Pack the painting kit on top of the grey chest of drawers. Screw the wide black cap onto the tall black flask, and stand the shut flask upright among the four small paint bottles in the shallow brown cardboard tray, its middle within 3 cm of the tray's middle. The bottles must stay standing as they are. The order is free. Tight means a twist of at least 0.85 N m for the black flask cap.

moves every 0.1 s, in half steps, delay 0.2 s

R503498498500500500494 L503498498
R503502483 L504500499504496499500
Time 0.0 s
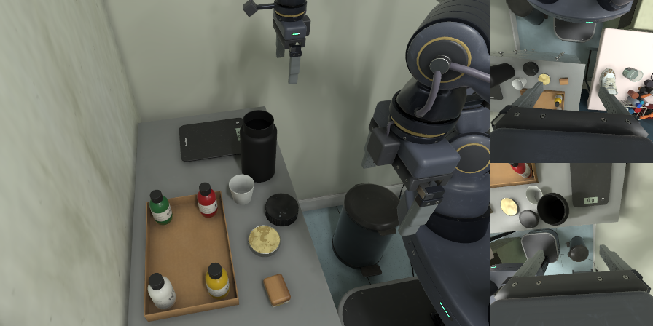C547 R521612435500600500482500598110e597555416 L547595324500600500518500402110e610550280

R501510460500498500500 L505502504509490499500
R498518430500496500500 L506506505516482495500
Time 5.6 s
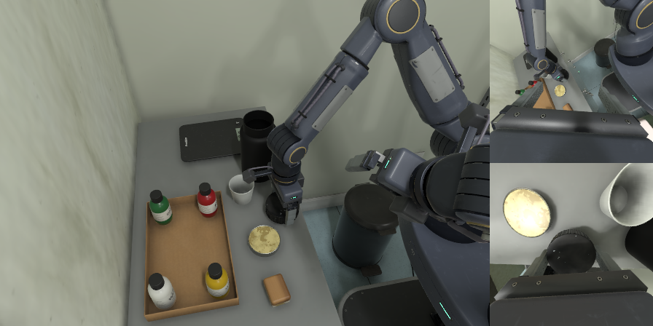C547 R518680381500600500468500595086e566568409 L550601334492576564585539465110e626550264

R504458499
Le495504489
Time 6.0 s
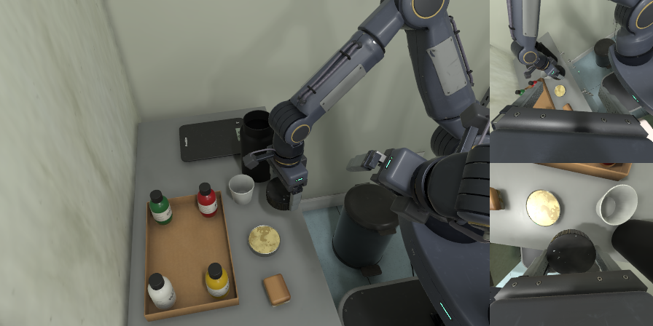C547 R518667381500600500458500591086e575562411 L551601334492576564585539465110e626550263

R502474499500494500500 L501504509503496500500
R502430499500484500500 L495518524509490499500
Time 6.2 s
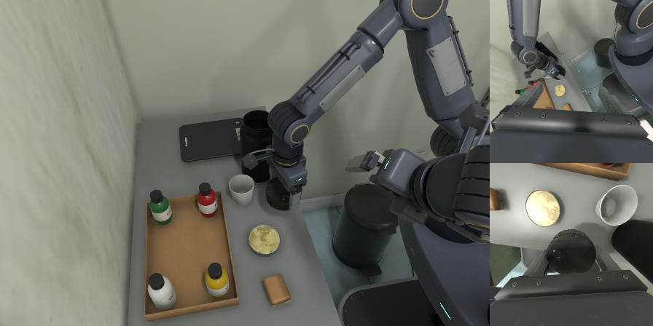C547 R518667381500600500458500591086e574562411 L550601334492576564586539465110e626550262

R503398500500476500500 L488532545514484495500
R503388500500474500500 L482546560518478494500
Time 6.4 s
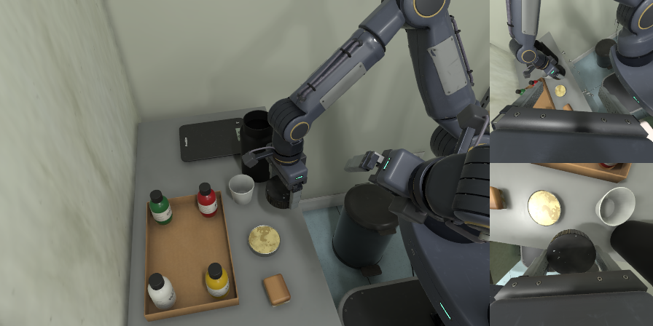C547 R518663381500600500455500589086e575562411 L550602336490575565586539468110e625550261

R500388503500474500500 L476554569521474495500
R497390510500474500500 L474556570523474494500
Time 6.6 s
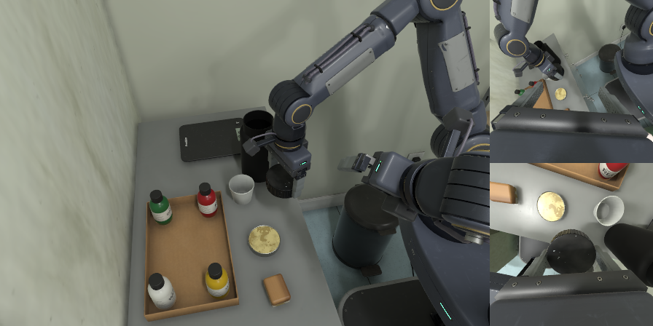C547 R518652381500600500447500585086e580559411 L548606341488572569589539476110e624550262

R492406526500472500500 L476554572523474494500
R484434546500468500500 L476554569524472495500
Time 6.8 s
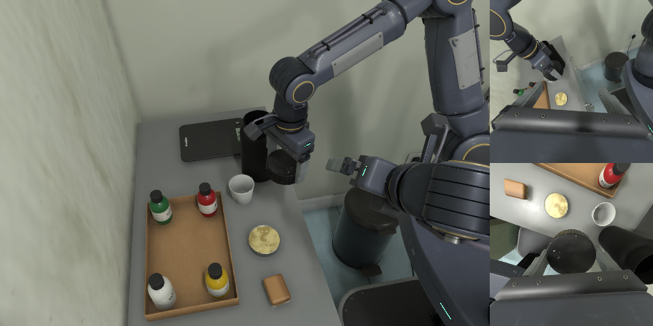C547 R518640381500600500439500579086e585557412 L546612349482566573592538488110e620551264

R477462561500464500500 L476556572524472495500e420524506
R475484568500462500500 L473558572523472494500e399540494
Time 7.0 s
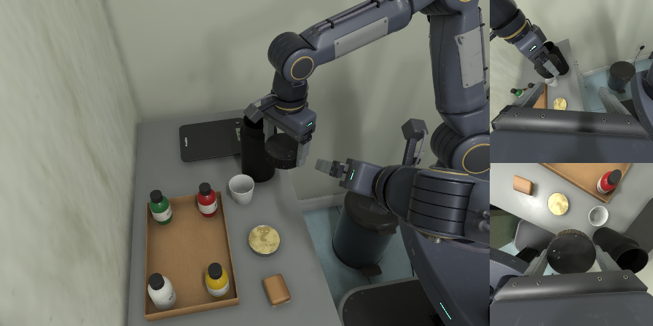C547 R517631385500600500431500572086e588556412 L543618356477561576593536499110e614551266

R475498565502462499500 L473556569523472494500
R475502568501462502500 L476558566523472494500
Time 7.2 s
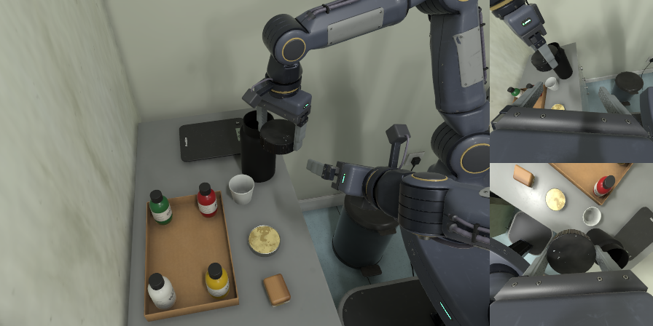C547 R514627392500600499421501562086e589556413 L540624364470555578593533512110e606553267

R475502568501462502500 L475554565523472494500e342636473
R475502568500462500500 L474550566524472495500
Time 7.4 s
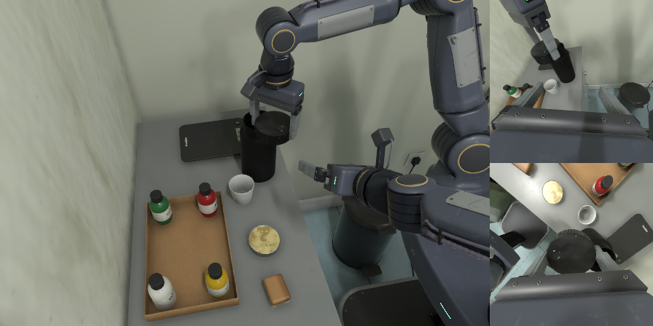C547 R511628399501600499414501550086e587557414 L537631372464550579593530524110e593560266

R479502562500464500500 L472548570525472494500
R483502555500470500500 L469550567525474494500
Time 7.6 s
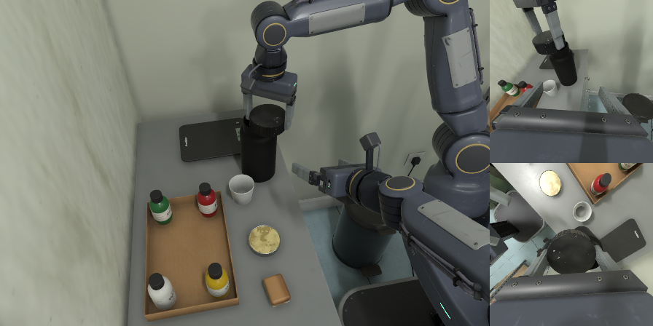C547 R507628408500600499406501534086e585559417 L534638381455543578589524538110e569581264

R484500543501476502500 L466550566524472495500
R489500530501482502500 L461548565523472494500
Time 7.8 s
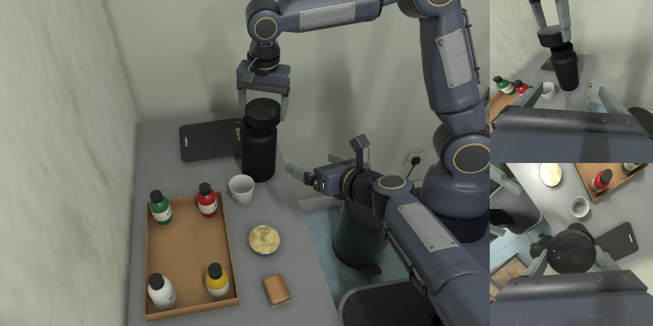C547 R506628413501600499403501525086e584560418 L531642386450539578587519546110e564589266

R496500518501488502500 L459540559521476495500
R500498507 L458532550519478496500
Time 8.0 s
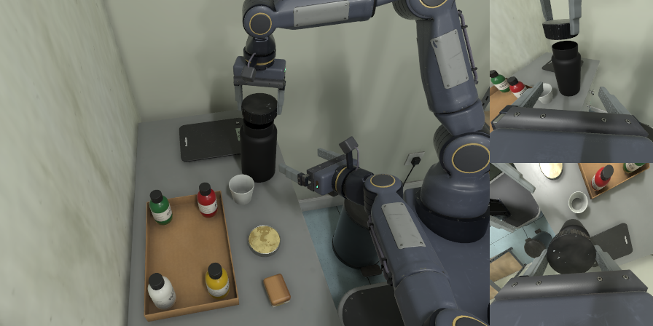C547 R504629418500600499401500516086e582562419 L526649395442533574581511558110e553609276

L464522539515482497500
L473514527510488497500
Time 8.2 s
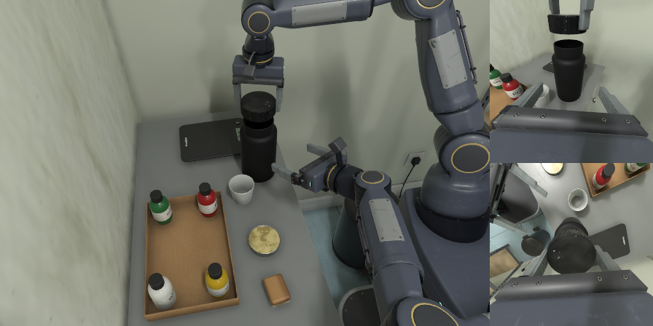C547 R503629419500600499401500514086e582562419 L522652400438530572577506564110e552614280

L483508517507492500500
hold
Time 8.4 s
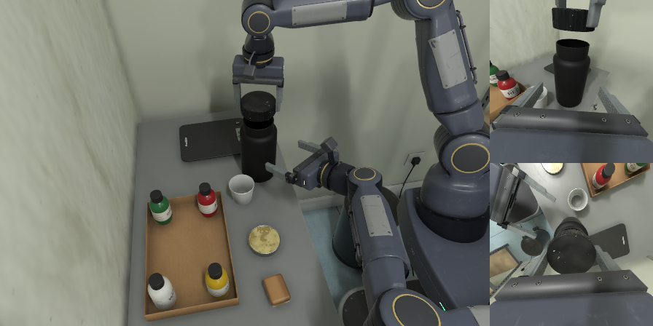C547 R503629419500600500401500514086e582562419 L518654404434527570573502568110e551621286

hold
L502496496500500500500
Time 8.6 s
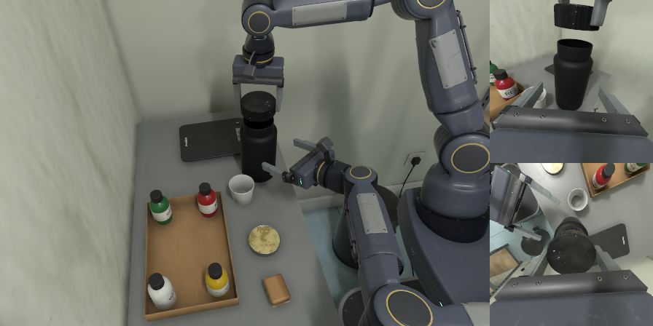C547 R503629419500600500401500514086e582562419 L517655406432526569571500570110e550624288

hold
L502498499
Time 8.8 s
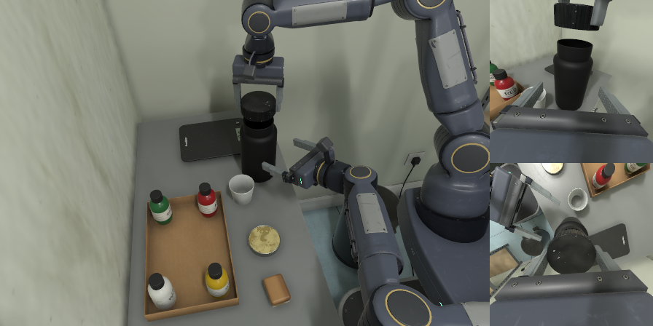C547 R503629419500600500401500514086e582562419 L517655406432526569571500570110e550624289

R502498499500494500500 L494498509
R502500499502482499500 L479498525
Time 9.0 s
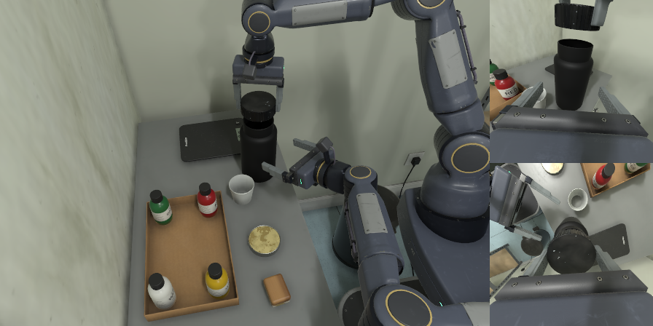C547 R503629419500600500401500514086e582562419 L517655405432526569571500570110e550624289

R502502499502472499500 L462496543
R503504500500466500500 L450498551
